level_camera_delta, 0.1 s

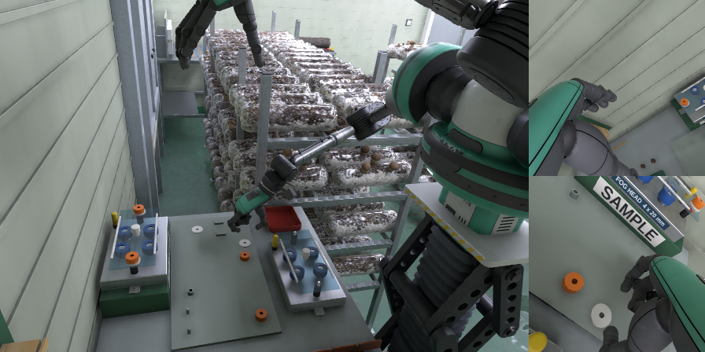R -8 660 845, 0 100 -1, -95 0 -32, 29, tips 16 17 108, 16 77 108, 6 44 73, -10 40 65, -21 39 59. L -58 114 578, 0 100 0, 98 0 22, 96, tips 15 12 123, 21 -106 124, 4 -106 125, -13 -107 122, -28 -104 102. Base. Camera 720, 3 48 87, 100 -6 0

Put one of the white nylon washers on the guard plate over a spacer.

R491527505500498500490t500508499i501492498m500500497r500500497l500500497 L500500500 B500500500
